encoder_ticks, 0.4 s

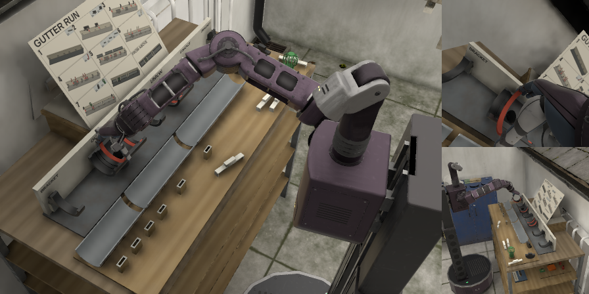R joints 111 13 -126 79 77 -58 88, 627 -47 159, -1 0 -100, 96 -27 -1, 81, tips 12 -11 103, 18 93 102, 3 96 101, -10 97 98, -24 95 81. Torso joints 678. Base. Camera 127 654 1116, 18 -63 -75, -96 -29 2
3309,2200,615,2944,2929,1383,3053,81,12,-11,103,18,93,102,3,96,101,-10,97,98,-24,95,81,678,0,0,2048

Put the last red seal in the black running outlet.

3175,2180,695,2769,2868,1391,2951,78,12,-6,104,18,90,104,3,96,101,-10,96,98,-24,95,81,678,0,0,2048
